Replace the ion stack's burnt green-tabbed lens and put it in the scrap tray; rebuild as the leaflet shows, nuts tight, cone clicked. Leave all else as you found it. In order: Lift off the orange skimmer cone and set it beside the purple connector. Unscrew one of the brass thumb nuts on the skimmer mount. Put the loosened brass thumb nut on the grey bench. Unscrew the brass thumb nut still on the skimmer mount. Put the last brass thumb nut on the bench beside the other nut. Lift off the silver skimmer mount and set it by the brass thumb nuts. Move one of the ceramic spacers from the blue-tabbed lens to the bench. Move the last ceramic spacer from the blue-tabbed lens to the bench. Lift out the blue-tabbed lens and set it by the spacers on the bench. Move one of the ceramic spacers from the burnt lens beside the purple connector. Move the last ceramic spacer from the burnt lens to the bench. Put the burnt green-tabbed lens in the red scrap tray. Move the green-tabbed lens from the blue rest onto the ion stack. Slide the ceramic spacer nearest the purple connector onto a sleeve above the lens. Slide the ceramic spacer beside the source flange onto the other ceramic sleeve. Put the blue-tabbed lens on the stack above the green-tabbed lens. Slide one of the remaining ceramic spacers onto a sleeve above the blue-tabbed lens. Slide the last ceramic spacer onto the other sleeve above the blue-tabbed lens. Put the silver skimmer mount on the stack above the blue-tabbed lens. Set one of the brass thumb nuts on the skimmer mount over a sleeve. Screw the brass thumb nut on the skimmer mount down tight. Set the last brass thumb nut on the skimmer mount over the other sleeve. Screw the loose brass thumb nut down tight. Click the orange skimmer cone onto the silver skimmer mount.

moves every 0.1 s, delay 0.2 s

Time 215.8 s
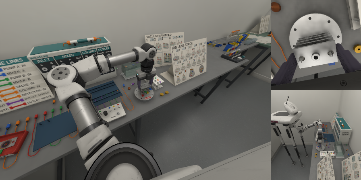C545 R518603362499600500591501540075e441551314

hold
hold
R500501501500500500514
hold
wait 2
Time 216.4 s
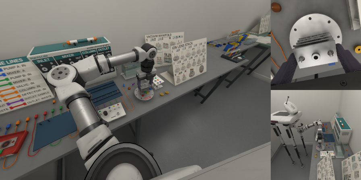C545 R518603362499600500591501540079e441551314

hold
hold
R500497500
R500494500
R500490500
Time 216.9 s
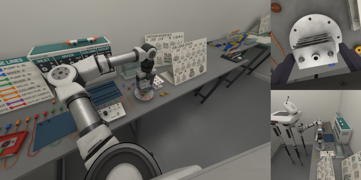C545 R518603362499600500591501540089e441550314

R500487500
R499483500
R501481500500500500460
R509480499500500500460
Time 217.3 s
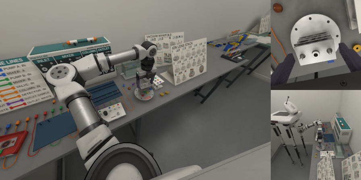C545 R518599362499600501591500540089e441548313

R520483499500500500460
R534489498e524495516
R545495498500500500460
R551499498500500500472
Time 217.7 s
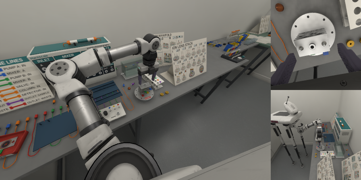C545 R525591362499600501591500540062e447545316

R550502498
R543514498
R534528498
R521541499
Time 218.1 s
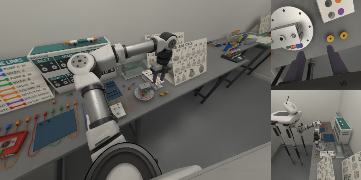C545 R545593361499600501591501540034e462544324

R511545499500500499500
R504541500
R501533500
R500522500
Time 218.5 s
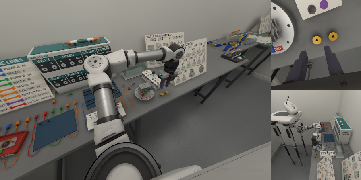C545 R551608360500600500591500541034e465551328

R500514500
R500506500
hold
hold
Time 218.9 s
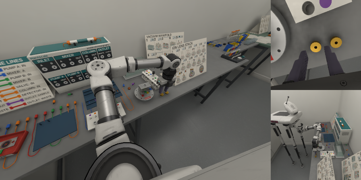C545 R551616360500600501591500541034e465554329

R500511500
R500521500
R500521500
R500512500
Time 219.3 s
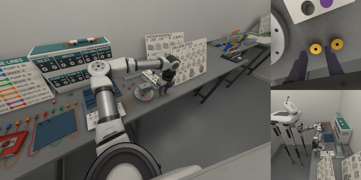C545 R551622360500600501591500541034e465556329

R500505500
hold
hold
R500500500500500500466
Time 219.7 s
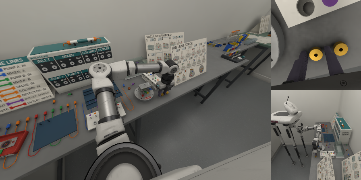C545 R551624360500600501591500540034e465557330

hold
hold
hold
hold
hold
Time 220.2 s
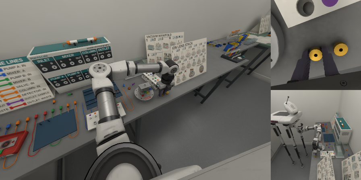C545 R551624360500600501591500540023e465557330

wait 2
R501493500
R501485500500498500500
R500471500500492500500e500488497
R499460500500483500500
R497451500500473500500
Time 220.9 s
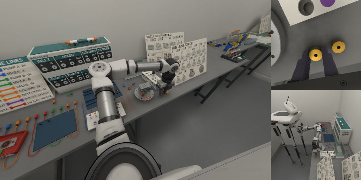C545 R551616360500600501588500547024e465555329

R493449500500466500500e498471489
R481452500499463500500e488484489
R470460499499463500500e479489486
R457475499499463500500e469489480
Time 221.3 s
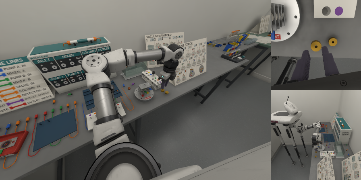C545 R548598360500600501563499578013e463545325

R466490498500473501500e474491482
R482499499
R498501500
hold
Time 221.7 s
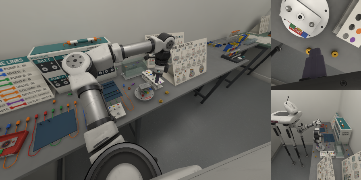C545 R535592360500600501530499595000e454542319

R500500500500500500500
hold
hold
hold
